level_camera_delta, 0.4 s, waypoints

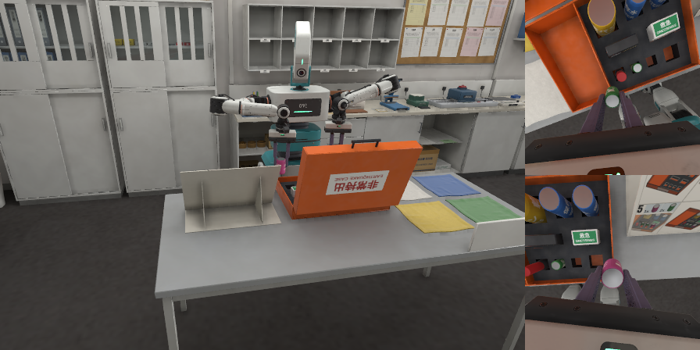R 101 642 1591, -1 100 0, -100 -1 0, 46. L 385 621 1676, 0 100 0, -100 0 4, 32. Base. Camera 823, 1 41 91, 100 -1 0

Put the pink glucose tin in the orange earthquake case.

R550539516500506499490 L500500500500501501468 B500500500
